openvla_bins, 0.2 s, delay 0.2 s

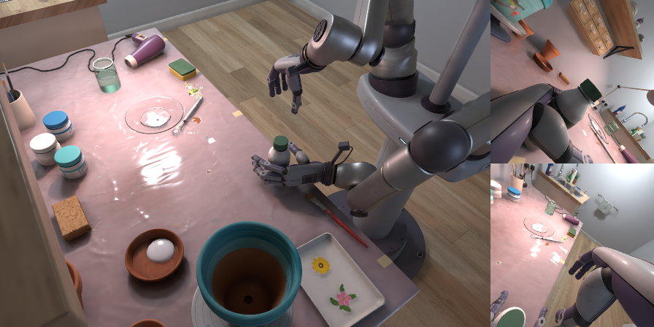R 102 -167 924, 0 68 73, -51 -63 58, 69, tips 16 8 137, 26 94 138, 5 95 138, -16 95 134. L 73 -32 992, -64 -53 55, 76 -48 43, 95, tips 17 4 136, 28 -107 138, 6 -107 138, -17 -107 133. Camera 779, 0 -67 -74

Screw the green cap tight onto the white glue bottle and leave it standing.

132 118 131 128 128 128 169 128 128 128 128 128 128 128 128 128 128 128 128 131 131 125 128 128 128 230 128 128 128 128 128 128 128 128 128 128 128 128
